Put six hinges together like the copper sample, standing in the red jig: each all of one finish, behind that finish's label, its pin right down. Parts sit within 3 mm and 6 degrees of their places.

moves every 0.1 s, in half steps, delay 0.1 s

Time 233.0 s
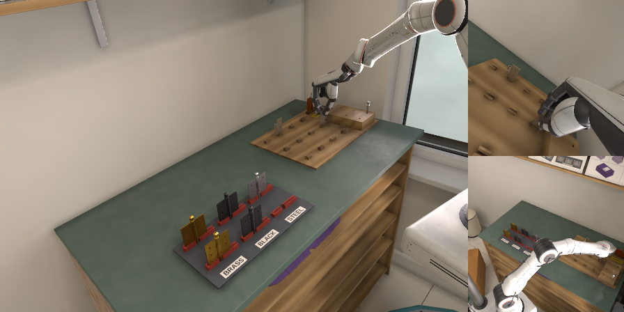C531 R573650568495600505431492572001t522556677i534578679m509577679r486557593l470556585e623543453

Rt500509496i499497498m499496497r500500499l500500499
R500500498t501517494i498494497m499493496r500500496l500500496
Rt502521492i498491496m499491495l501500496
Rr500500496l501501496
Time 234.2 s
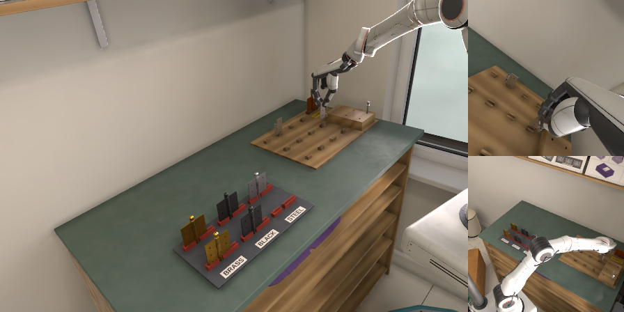C531 R572638565494600506431492572000t521558676i533577678m508576678r486558582l470558574e623539448

R461484424r500502498l500501498
R453494408502500499500
R451500401503500497500
R453500401
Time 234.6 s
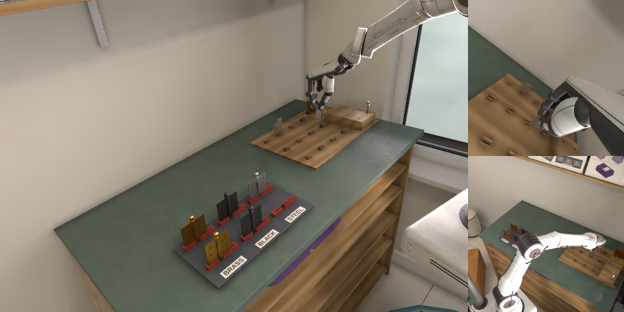C531 R563636547496600508431491572000t521558676i533577678m508576678r486560579l469559572e622530436

R451502401
R452502403500498498500
R452502403501498496500
R453500401
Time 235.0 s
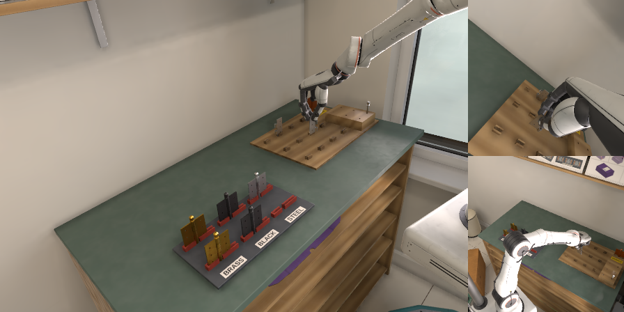C531 R552637526498599510431491572000t521558676i533577678m508576678r486560579l469559572e622524421

R455500408499500498500
R458500415
R460500420500500500500
R465500427500500500500
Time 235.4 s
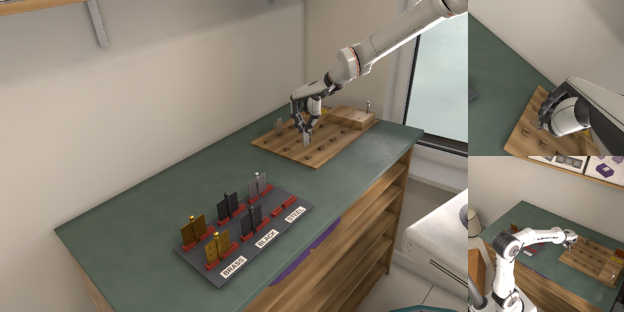C531 R543637506499599511431492572000t521558676i533577678m508576678r486560579l469559572e623521410

R466500432
R466500432499500498500
R463500427
R462500422500500498500
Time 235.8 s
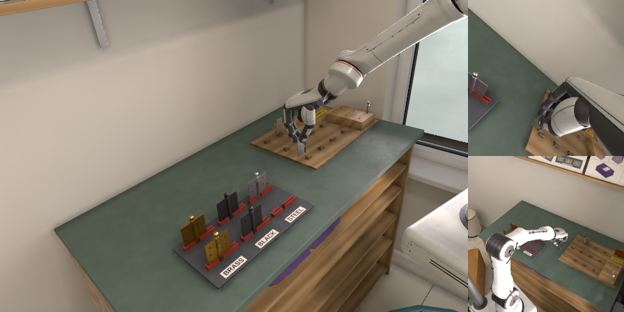C531 R536637491501599512431492572000t521558676i533577678m508576678r486560579l469559572e625520404

R458502415
R454504406500500498500
R453504401
R451504399
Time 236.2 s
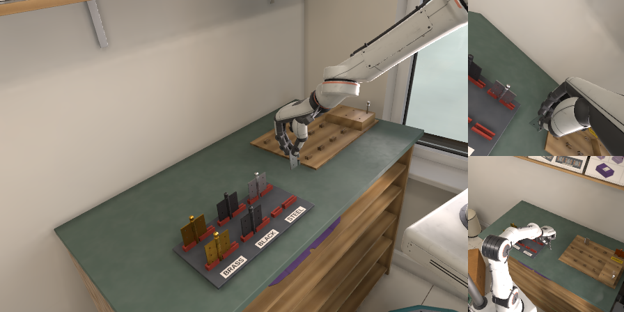C531 R526638471502599513431492572000t521558676i533577678m508576678r486560579l469559572e626519399

R453504401500498498500
R454504404
R457502409
R461502418
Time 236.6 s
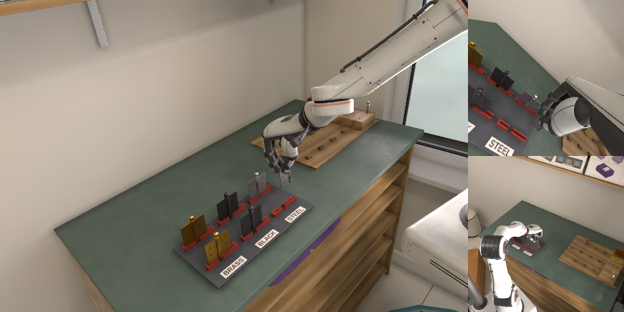C531 R516638450503599515431491571000t521558676i533577678m508576678r486560579l469559572e624519397

R471506437
R478512455
R488518472
R495522486
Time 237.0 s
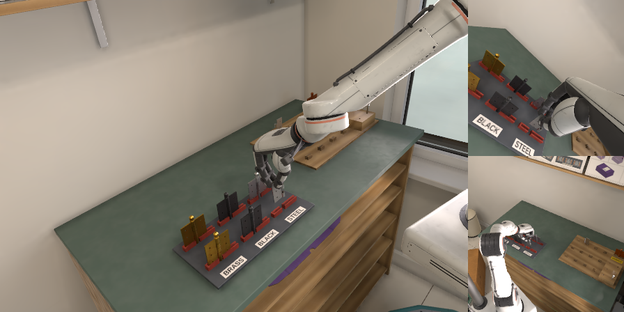C531 R509640437503599515430491571000t521558676i533577678m508576678r486560579l469559572e619520396

R499520496
R500512500
R502506500
hold
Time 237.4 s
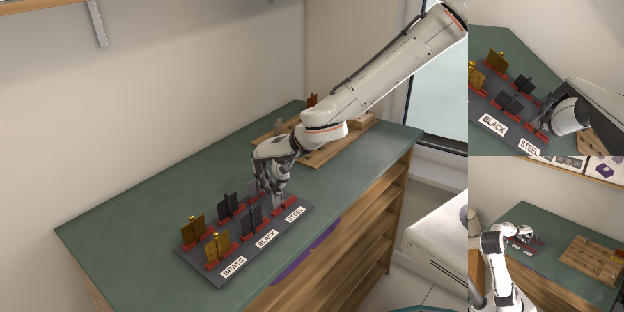C531 R509644436503599514430492571000t521558676i533577678m508576678r486560579l469559572e616521396

hold
Rt501518493r499501500
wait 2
R504498501
hold
R504498501
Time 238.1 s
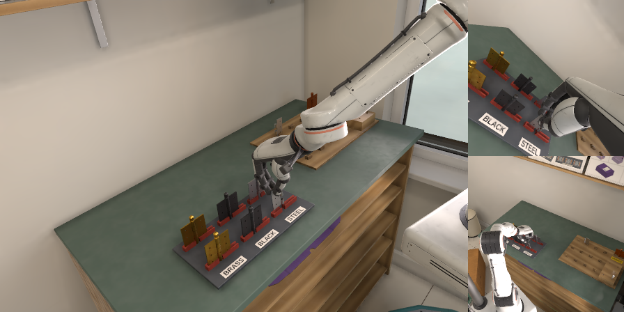C531 R509644436503599514430492571000t521558676i533577678m508576678r485561580l469559572e616521396

hold
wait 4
R502500500498498500500
R502504500496496501500
R502506500498494501500
